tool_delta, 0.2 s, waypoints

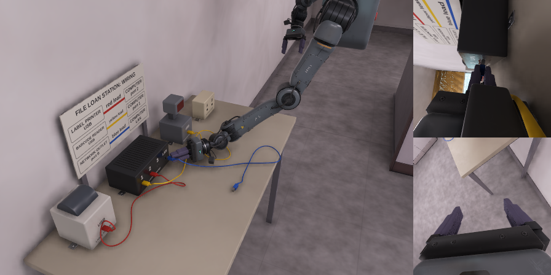R 473 701 1825, -20 78 -58, -74 27 62, 94. L -138 880 1106, -89 6 -45, 8 100 -3, 12. Base. Camera 1708, 0 58 82, 100 0 0

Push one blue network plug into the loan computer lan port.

R500500500 L505499503500501499488 B500500500
